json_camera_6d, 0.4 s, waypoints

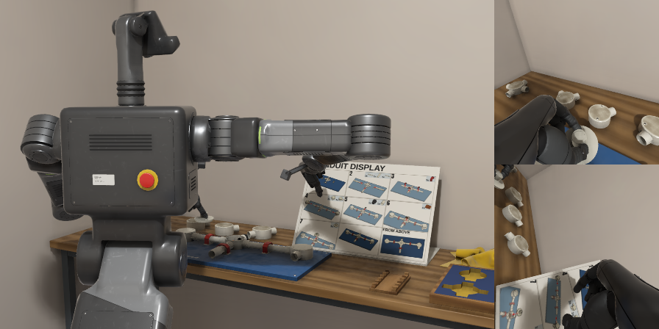R 206 73 1777, 33 74 58, -35 -48 81, 22, tips 15 21 124, 16 72 125, 7 44 74, -10 40 66, -21 39 59. L -143 159 1923, 53 77 35, 28 23 -93, 9, tips 15 -30 124, 16 -64 125, 7 -45 63, -10 -42 56, -22 -42 51. Base. Camera 540, -1 -99 -15
{"right": {"position": [0.206, 0.073, 1.777], "rotation": [-0.878, 0.469, -0.098, -0.347, -0.480, 0.806], "gripper": 0.022, "thumb": [0.015, 0.021, 0.124], "index": [0.016, 0.072, 0.125], "middle": [0.007, 0.044, 0.074], "ring": [-0.010, 0.040, 0.066], "little": [-0.021, 0.039, 0.059]}, "left": {"position": [-0.143, 0.159, 1.923], "rotation": [0.799, -0.593, 0.099, 0.283, 0.226, -0.932], "gripper": 0.009, "thumb": [0.015, -0.030, 0.124], "index": [0.016, -0.064, 0.125], "middle": [0.007, -0.045, 0.063], "ring": [-0.010, -0.042, 0.056], "little": [-0.022, -0.042, 0.051]}, "base": [0.000, 0.000, 0.000]}

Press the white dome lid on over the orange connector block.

{"right": {"position": [0.207, 0.073, 1.777], "rotation": [-0.878, 0.469, -0.098, -0.346, -0.480, 0.806], "gripper": 0.022, "thumb": [0.015, 0.021, 0.124], "index": [0.015, 0.072, 0.125], "middle": [0.006, 0.044, 0.074], "ring": [-0.010, 0.040, 0.066], "little": [-0.021, 0.039, 0.059]}, "left": {"position": [-0.074, 0.160, 1.860], "rotation": [0.807, -0.590, 0.034, 0.206, 0.226, -0.952], "gripper": 0.000, "thumb": [0.019, -0.048, 0.118], "index": [0.018, -0.046, 0.119], "middle": [0.007, -0.044, 0.063], "ring": [-0.011, -0.043, 0.055], "little": [-0.022, -0.042, 0.051]}, "base": [0.000, 0.000, 0.000]}
